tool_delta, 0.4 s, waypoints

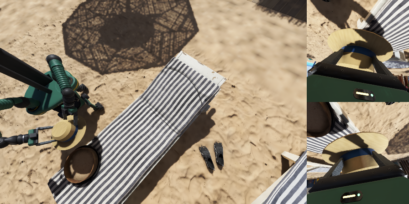R -860 862 81, 68 68 28, -38 1 92, 103. L -760 862 179, -30 68 -67, 91 0 -41, 105. Base. Camera 1532, -6 93 36, 100 7 0

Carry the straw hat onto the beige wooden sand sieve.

R495506506497499498497 L495495505503499502498 B512492494
